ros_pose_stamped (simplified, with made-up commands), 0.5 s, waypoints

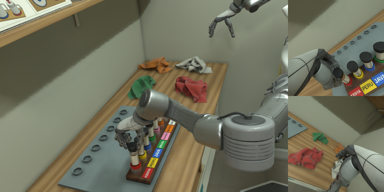R 470 -399 1102, 0 0 -100, 100 0 0, 104, tips 9 -10 133, 25 112 135, 7 113 135, -11 113 131. L 555 464 963, 1 0 -100, -99 -14 -1, 31, tips 15 -26 134, 26 -73 135, 7 -73 135, -11 -46 60. Base. Camera 64 1085 1602, 48 -73 -49, -86 -49 -12
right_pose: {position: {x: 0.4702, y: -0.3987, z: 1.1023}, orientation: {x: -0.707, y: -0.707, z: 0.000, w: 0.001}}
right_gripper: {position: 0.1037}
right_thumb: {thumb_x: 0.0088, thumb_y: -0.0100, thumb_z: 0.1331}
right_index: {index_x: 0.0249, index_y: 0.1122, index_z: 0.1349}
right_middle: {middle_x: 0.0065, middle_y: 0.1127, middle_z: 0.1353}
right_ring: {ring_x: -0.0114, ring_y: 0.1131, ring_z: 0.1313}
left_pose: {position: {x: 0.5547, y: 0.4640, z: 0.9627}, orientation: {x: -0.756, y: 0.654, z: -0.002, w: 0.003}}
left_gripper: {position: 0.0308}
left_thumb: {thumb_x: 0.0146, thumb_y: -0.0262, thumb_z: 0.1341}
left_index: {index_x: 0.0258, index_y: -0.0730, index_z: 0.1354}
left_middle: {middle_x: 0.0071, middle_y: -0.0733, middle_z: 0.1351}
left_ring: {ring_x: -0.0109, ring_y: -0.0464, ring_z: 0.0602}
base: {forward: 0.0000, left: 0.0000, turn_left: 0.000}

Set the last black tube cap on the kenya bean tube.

right_pose: {position: {x: 0.4709, y: -0.3986, z: 1.1021}, orientation: {x: -0.707, y: -0.707, z: 0.000, w: 0.001}}
left_pose: {position: {x: 0.5535, y: 0.4650, z: 0.9601}, orientation: {x: -0.756, y: 0.654, z: 0.000, w: 0.001}}
left_gripper: {position: 0.0158}
left_thumb: {thumb_x: 0.0156, thumb_y: -0.0452, thumb_z: 0.1290}
left_index: {index_x: 0.0244, index_y: -0.0645, index_z: 0.1333}
left_middle: {middle_x: 0.0068, middle_y: -0.0650, middle_z: 0.1322}
left_ring: {ring_x: -0.0109, ring_y: -0.0457, ring_z: 0.0607}
base: {forward: -0.0001, left: 0.0001, turn_left: 0.000}
